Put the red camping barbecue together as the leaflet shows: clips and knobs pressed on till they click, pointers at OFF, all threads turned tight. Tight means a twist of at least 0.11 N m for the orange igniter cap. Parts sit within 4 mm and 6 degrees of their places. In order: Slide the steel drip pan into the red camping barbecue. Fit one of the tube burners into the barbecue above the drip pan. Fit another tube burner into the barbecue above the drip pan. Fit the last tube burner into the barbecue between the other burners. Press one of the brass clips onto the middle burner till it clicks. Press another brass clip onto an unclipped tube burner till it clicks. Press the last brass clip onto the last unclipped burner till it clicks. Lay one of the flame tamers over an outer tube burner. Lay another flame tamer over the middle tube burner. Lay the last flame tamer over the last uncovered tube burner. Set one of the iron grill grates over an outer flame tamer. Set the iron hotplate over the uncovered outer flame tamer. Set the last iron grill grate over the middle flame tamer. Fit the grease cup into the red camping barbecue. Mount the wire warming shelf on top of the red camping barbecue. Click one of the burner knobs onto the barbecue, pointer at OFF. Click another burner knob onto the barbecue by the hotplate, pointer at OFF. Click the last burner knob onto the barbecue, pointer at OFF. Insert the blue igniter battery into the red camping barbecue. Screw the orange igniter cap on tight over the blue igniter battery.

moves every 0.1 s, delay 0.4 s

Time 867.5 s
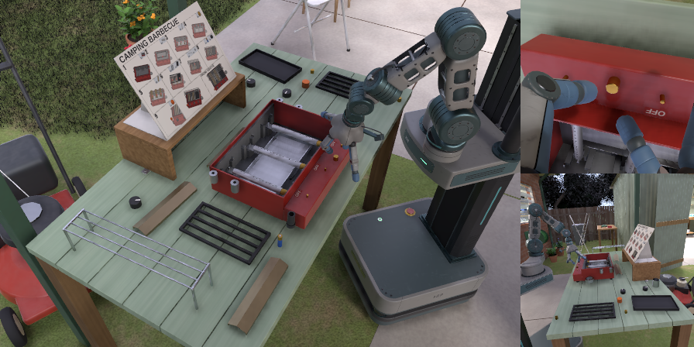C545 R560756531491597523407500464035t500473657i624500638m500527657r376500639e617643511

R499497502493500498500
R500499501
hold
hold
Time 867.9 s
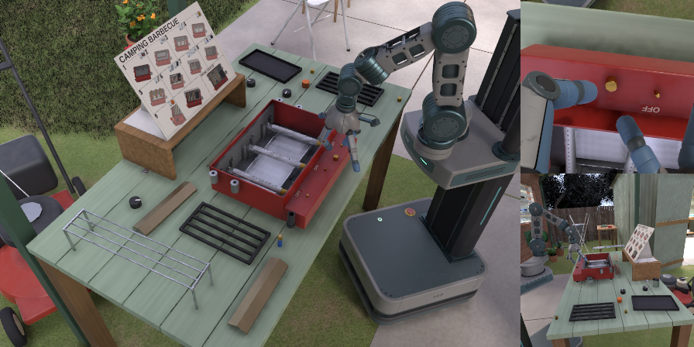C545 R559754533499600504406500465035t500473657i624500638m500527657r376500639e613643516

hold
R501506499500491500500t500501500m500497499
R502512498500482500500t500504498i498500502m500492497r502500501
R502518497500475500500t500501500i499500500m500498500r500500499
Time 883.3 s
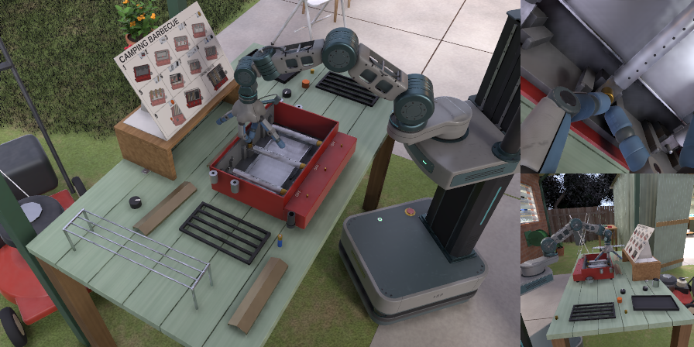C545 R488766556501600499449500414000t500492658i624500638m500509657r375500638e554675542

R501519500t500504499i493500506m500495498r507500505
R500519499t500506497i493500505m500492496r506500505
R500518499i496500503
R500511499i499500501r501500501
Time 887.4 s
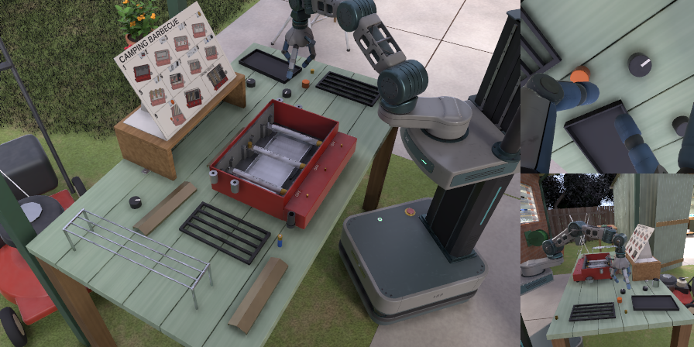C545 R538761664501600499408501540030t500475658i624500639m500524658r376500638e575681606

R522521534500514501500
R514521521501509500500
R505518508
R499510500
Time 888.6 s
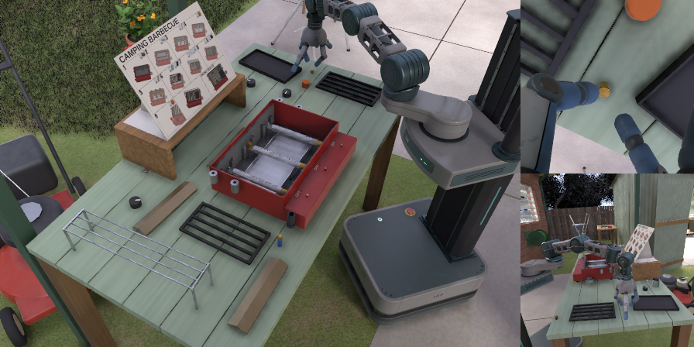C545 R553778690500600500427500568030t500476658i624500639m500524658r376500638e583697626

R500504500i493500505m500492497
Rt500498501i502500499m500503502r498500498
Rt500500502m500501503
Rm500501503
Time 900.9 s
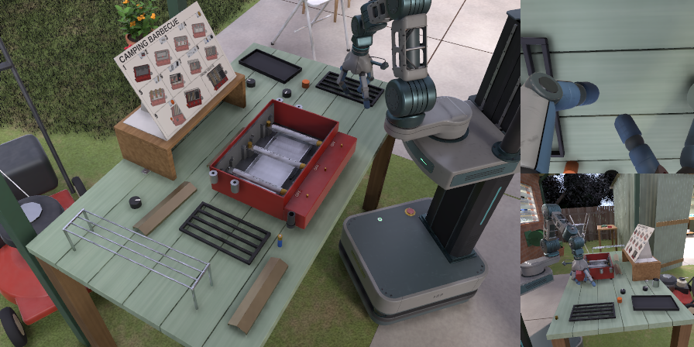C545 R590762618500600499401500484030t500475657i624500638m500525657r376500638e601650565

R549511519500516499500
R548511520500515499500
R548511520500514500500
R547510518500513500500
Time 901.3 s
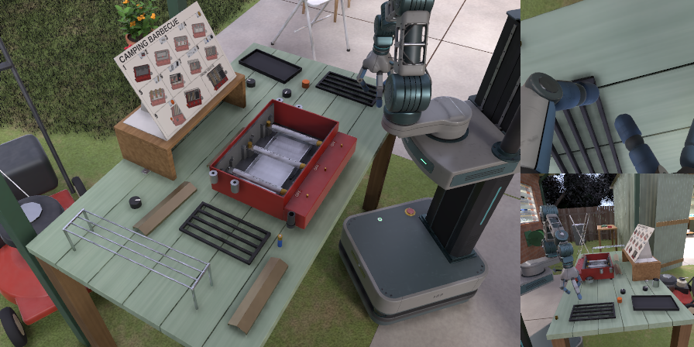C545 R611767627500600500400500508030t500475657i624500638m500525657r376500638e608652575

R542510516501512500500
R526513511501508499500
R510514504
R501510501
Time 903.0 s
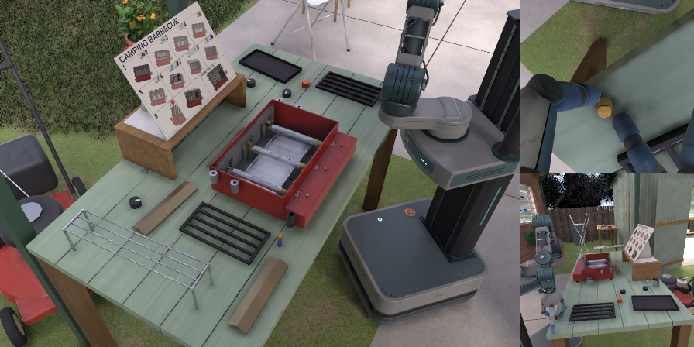C545 R638787638500600500407500536021t500479656i621500640m500519655r378500640e623665596

Rt500504501m500497501
Rt500505500m500496500
Rt500506500m500496500
Rt500506500m500495500
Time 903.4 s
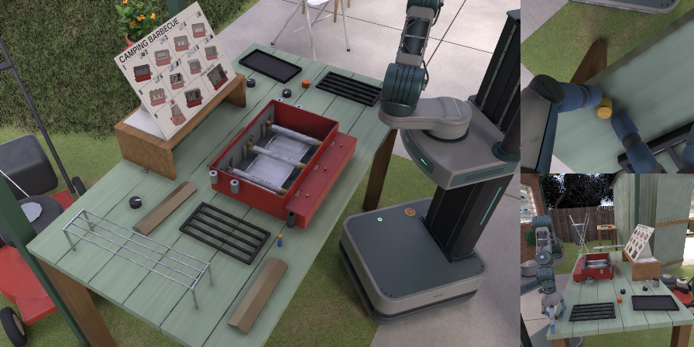C545 R638788638500600500407500536020t500480657i624500638m500519657r377500639e623665596

Rt500501499m500498499
Rt500503497i499500501m500493496r501500501
Rt500504497i496500504m500491495r505500505
Rt500506497i494500505m500491495r507500506
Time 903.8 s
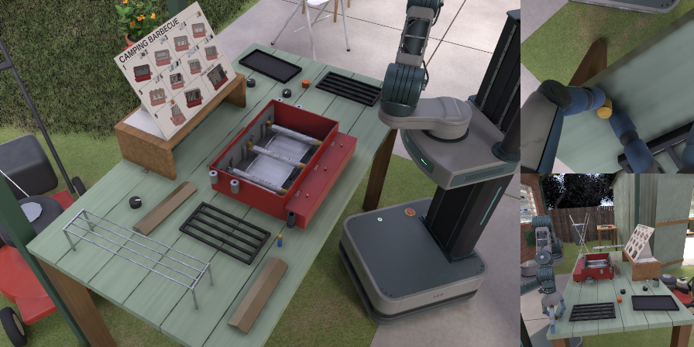C545 R638787638500600500407500536012t500485658i624500638m500516658r376500639e623665596

Ri493500505m500492496r507500506
Ri493500505r507500506
Ri493500505r507500505
hold
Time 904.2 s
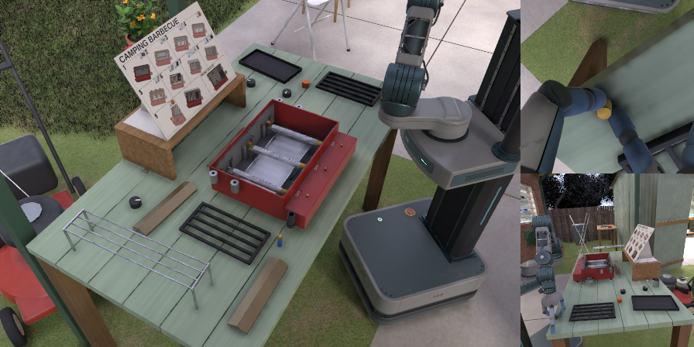C545 R638787638500600500407500536010t500485657i622500640m500515657r379500641e623665596

R500498500i495500504
R500489500i495500503r505500503
R498479500500499500500i495500503r506500504
R487473502500496500500i494500504r506500504
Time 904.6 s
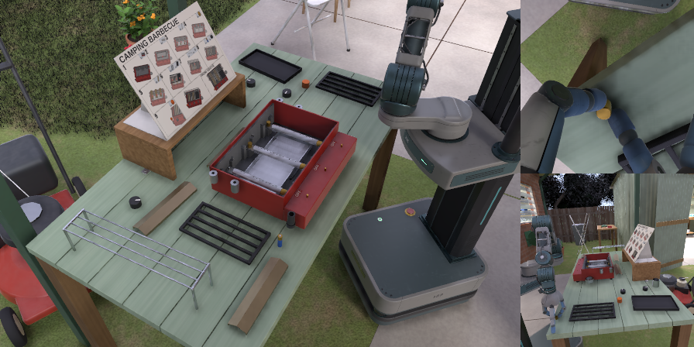C545 R638787638500600500407500536010t500485657i614500645m500514657r387500647e623665596

R474471504500492500500
R465469505500488500500
R462467505499486500500i495500503m500491496
R461466505499485500500i494500503r501500500
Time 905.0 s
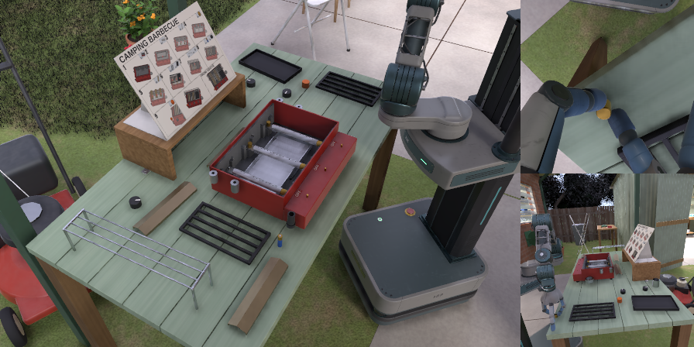C545 R637781638500600500406500535010t500485657i608500649m500514657r393500651e620661592

R460467505500484499500i494500503
R459468504500484499500i495500503r502500501
R459468503499485500500r504500502
R461469503499486500500
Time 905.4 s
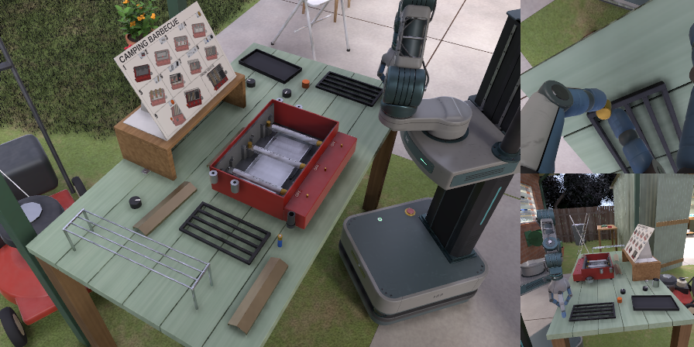C545 R623768640501600500402501517010t500485657i604500652m500514657r395500653e611655585

R465472504500488500500
R472479502500491500500r503500501
R481486501500494501500
R491493501
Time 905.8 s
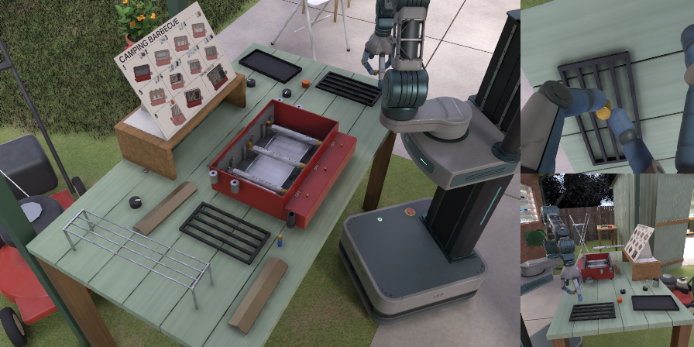C545 R605754641502600500400502495010t500485657i598500656m500514657r398500654e604652578

hold
R500500500
hold
hold
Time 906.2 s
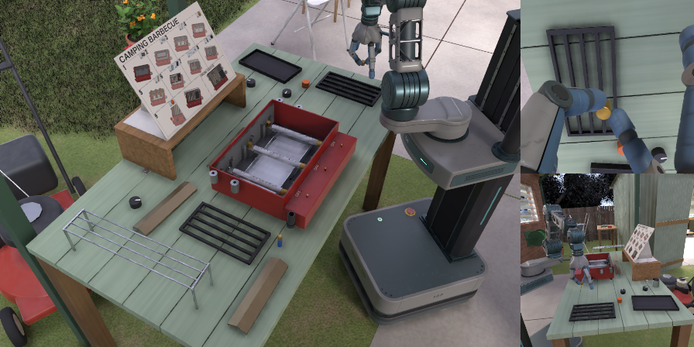C545 R594746641502600500402502482010t500485657i598500656m500514657r402500655e601651576

B502500507
B506500518
B510500532
B514501544
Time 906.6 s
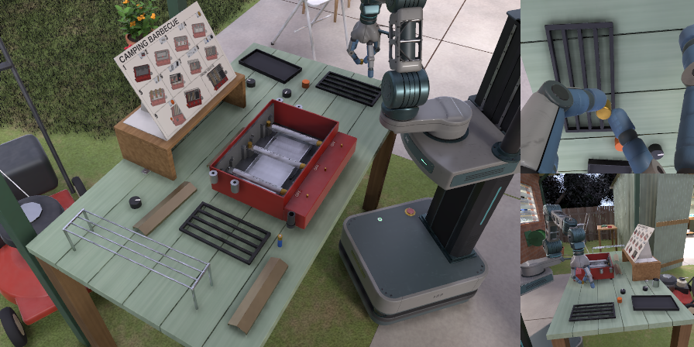C545 R594745641501600500402501483010t500485657i598500656m500514657r402500655e601651576

R499500499 B517501554
R499500499500500499500 B519501561
R499500499 B521501567
B523502573
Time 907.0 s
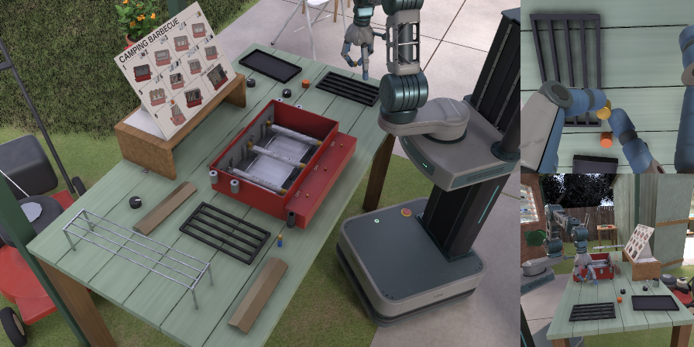C545 R583746634501600500403501474010t500485657i598500656m500514657r402500655e596651569

B524502576
R500500499500499500500 B524502575
B524502571
B522502567
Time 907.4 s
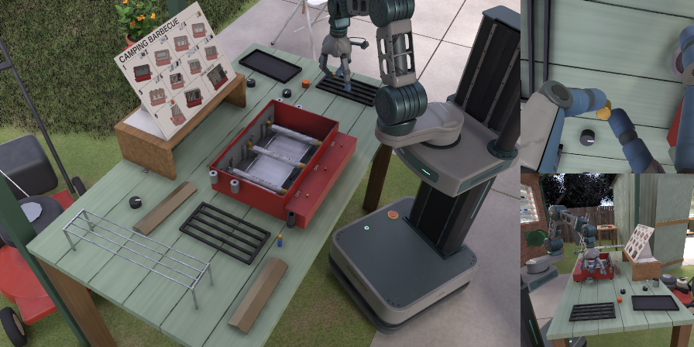C545 R556746609502600500412502452010t500485657i598500656m500514657r402500655e584651552

B520501560
B517501551
B514501542
R500500501 B510501532
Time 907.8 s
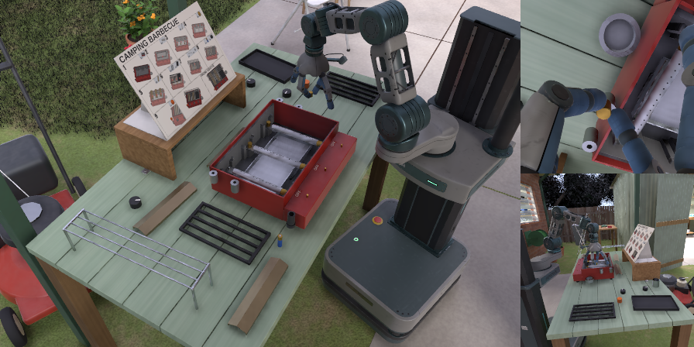C545 R538746584502600501424502435010t500485657i598500656m500514657r402500655e577651531

B506501519
R501499502 B503500506
R501499502499501500500 B508500497
R500500501 B520500490
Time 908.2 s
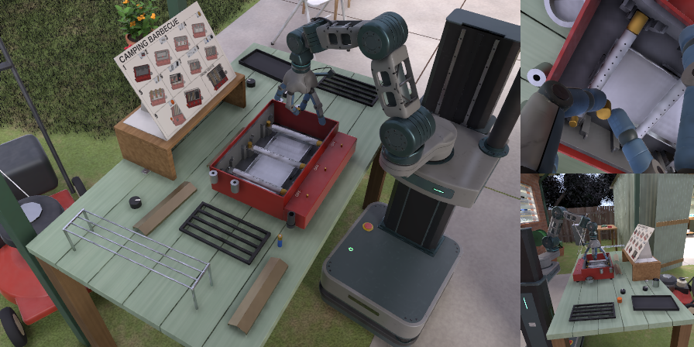C545 R529746565502600501433502426010t500485657i598500656m500514657r402500655e574651517

B534500484
R498501498501500500500 B545499478
B553499475
R500500500 B558499474
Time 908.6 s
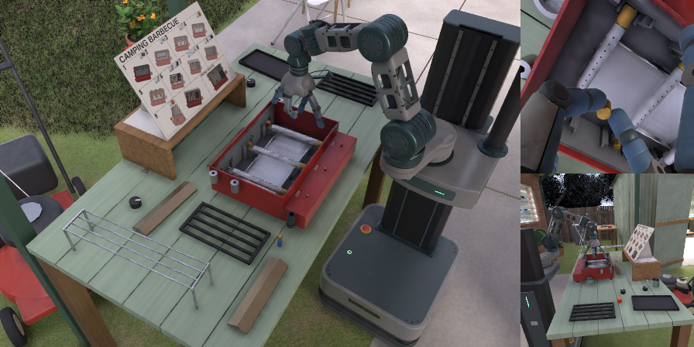C545 R527745562502600500433501426010t500485657i598500656m500514657r402500655e571651514

B560499475
B557499475
B551499478
B543499481
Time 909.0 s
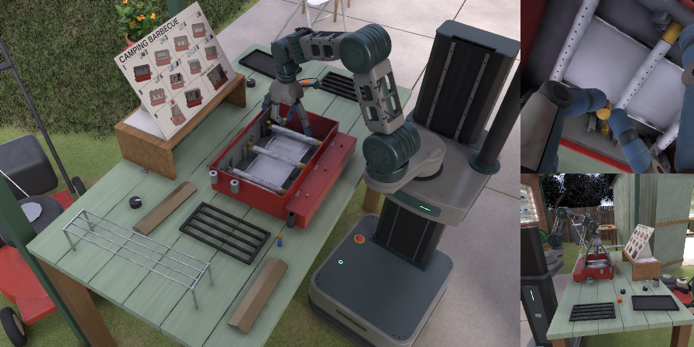C545 R513746549502600501427502432010t500485657i598500656m500514657r402500655e556651500

B532499486
B518500492
hold
hold
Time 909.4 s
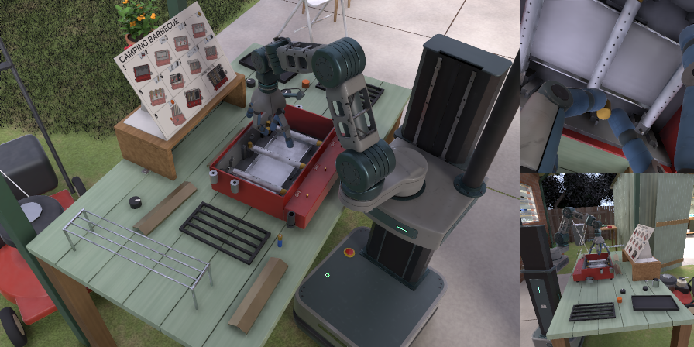C545 R502746541502600501423502436010t500485657i598500656m500514657r402500655e540651488

hold
hold
hold
hold
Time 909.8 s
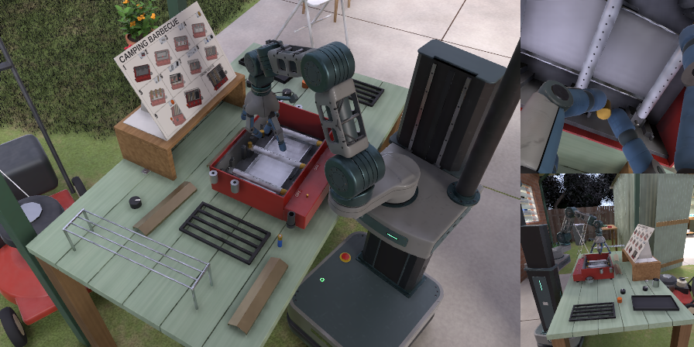C545 R500746540502600501422502437010t500485657i598500656m500514657r402500655e537651485

R490501497500497500500
R479503493500493500500
R469506489500489501500
R464508486500486501500
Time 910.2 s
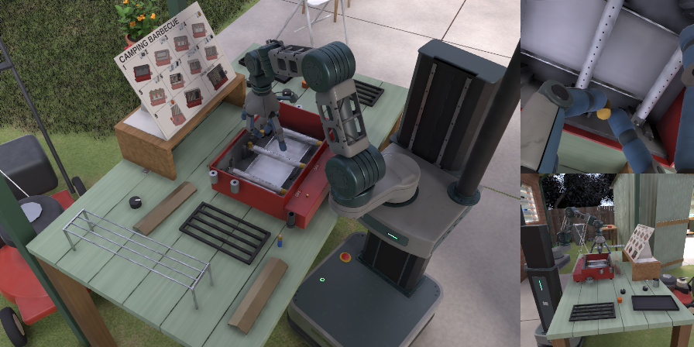C545 R499746539502600501422502437010t500485657i598500656m500514657r402500655e537651485

R462511484499484501500
R462513483499484501500
R467514485500487501500
R474515487500490501500
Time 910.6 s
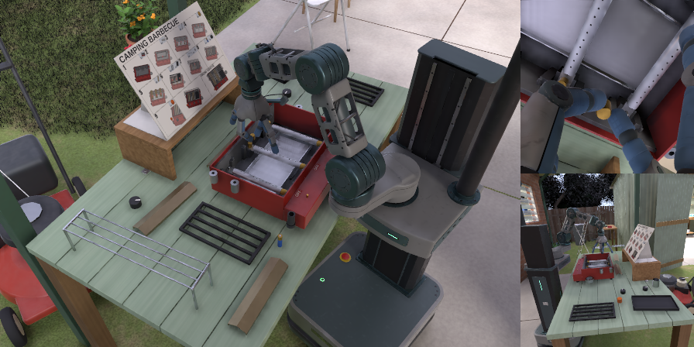C545 R486748534501600501435501424010t500485657i598500656m500514657r402500655e532654486

R486522492
R495529498
R500527500500500501500
R501520500
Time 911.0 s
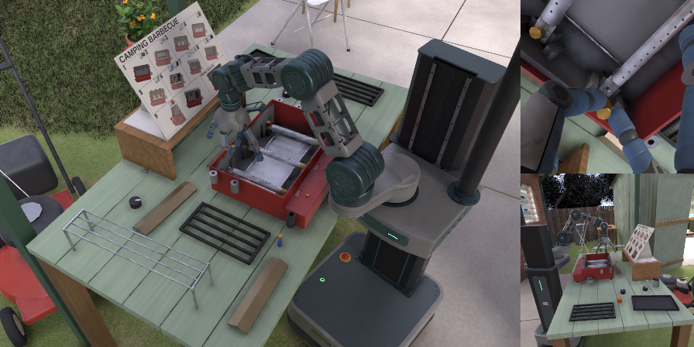C545 R474754528501600500448501415010t500485657i598500656m500514657r402500655e524658486

R501510500
hold
hold
hold
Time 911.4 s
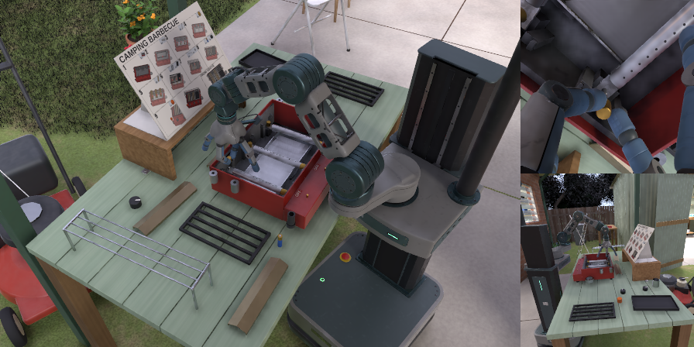C545 R473765527500600500449500414010t500485657i598500656m500514657r402500655e520662489

R499505500
R499511499
R499511499500500499500
R500507500
R500503501
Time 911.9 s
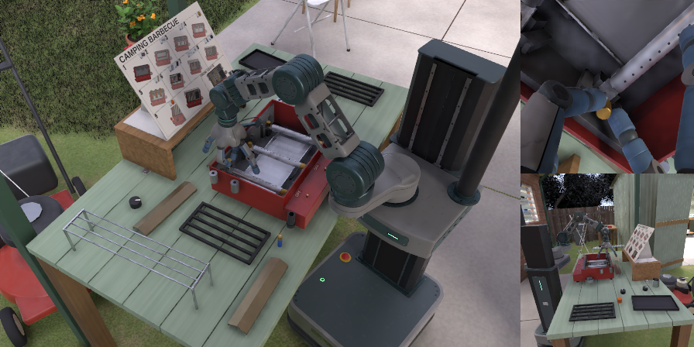C545 R473766527500600500449500414010t500485657i598500656m500514657r402500655e520662489

R500501500
hold
hold
Rt500505498m500490495r501500501
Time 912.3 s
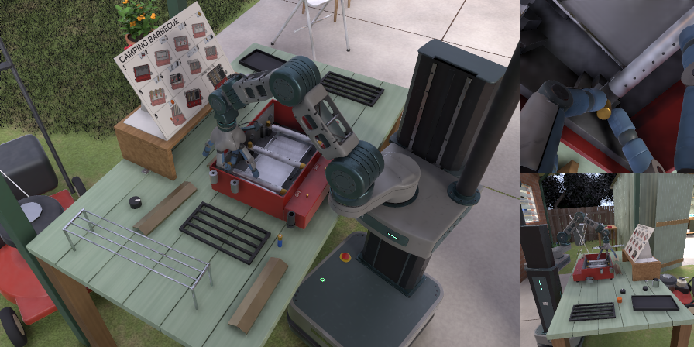C545 R472770527501600500449500414010t500485657i598500656m500514657r402500655e518664490

R500501500
hold
Rt500504498m500493496
Rt500501499m500498499
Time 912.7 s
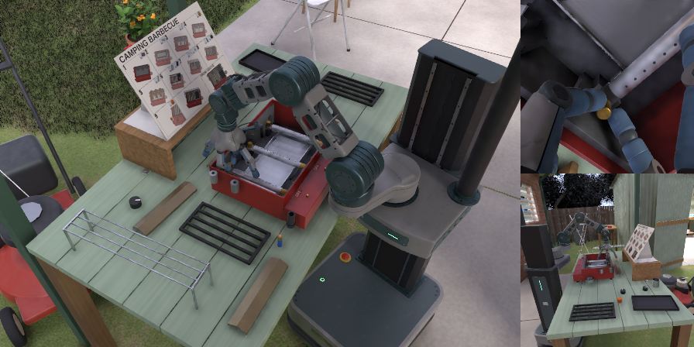C545 R472770527501600500449500414010t500485657i598500656m500514657r402500655e518664490

Rt500499500m500501500r499500499
Rt500497500m500503500
Rt500495500m500505500
Rt500494500i513500493m500506500r487500493
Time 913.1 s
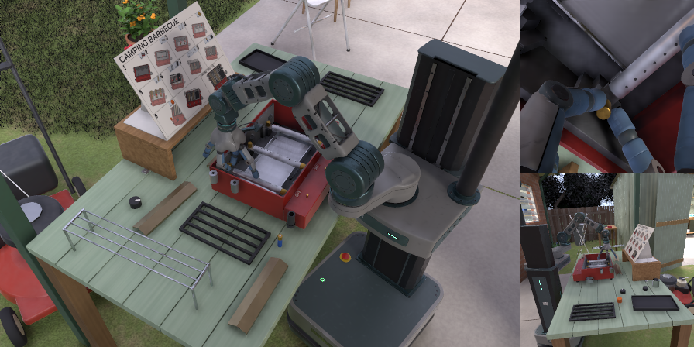C545 R472770527501600500449500414010t500485657i598500656m500514657r403500656e518664490

Rt500493500i519500488m500506500r482500489
Ri519500487m500506501r482500489
Rt500496501i515500488m500505501r486500490
Rt500497501i511500491m500502500r489500491
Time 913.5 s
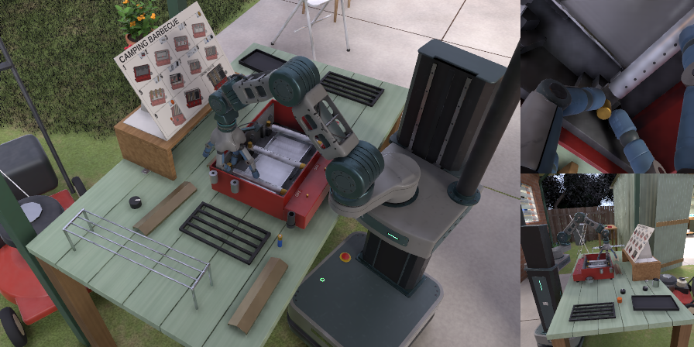C545 R472770527501600500449500414016t500482657i598500656m500517657r402500655e518664490

Rt500502499i505500496m500495498r495500496
Rt500505498i498500502m500491496r504500503
Ri493500505m500491497
R499499500t500504499i493500505r507500505
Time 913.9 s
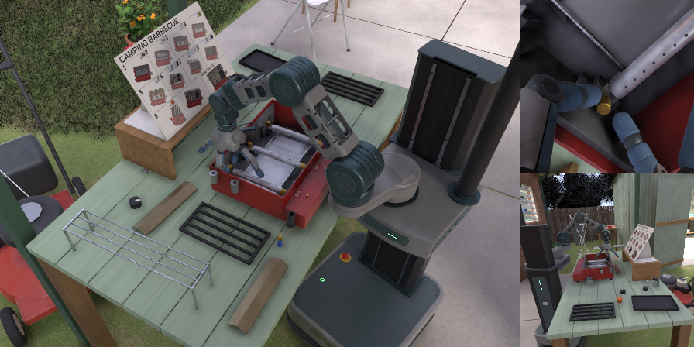C545 R472770527501600500449500414025t500478657i618500642m500522657r382500643e518664490

R498494501t500506498i493500505m500491496r507500505
R497490502t500508496i494500504m500488494r507500505
R498490502t500498503i509500493m500504504r490500492
R499493500t500497504m500507506
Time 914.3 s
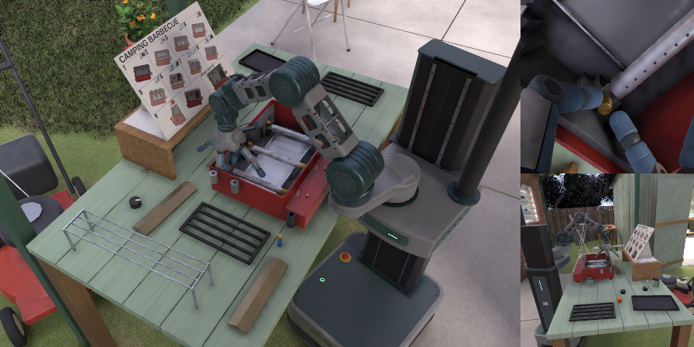C545 R472770527501600500449500414013t500482655i618500643m500514654r383500644e518664490

R499496500
Rt500502499i504500497m500498499r496500496
Rt500512493i497500503m500481489r503500502
Rt500503499i500500501m500496498r501500500
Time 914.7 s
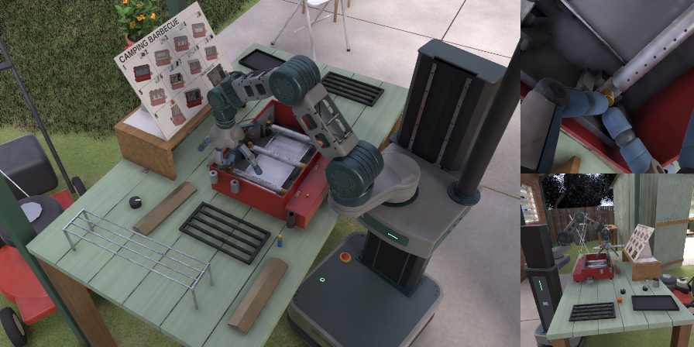C545 R471766528501600500449500414004t500486655i617500644m500509653r384500645e519663489

Rt500508496i496500504m500488493r504500503
Rt500497504i502500498m500505506r497500498
Rt500499503
Rm500504505
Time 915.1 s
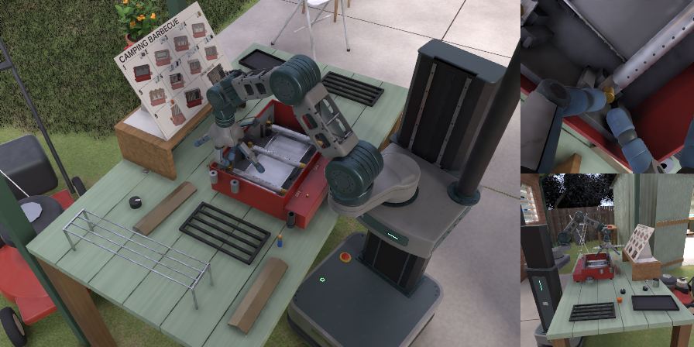C545 R471766528501600500449500414000t500489654i622500640m500506652r378500640e519663489

Rt500503501m500499502
Rt500504500m500496500
Rt500505500m500496500
R501501500t500503498m500495497
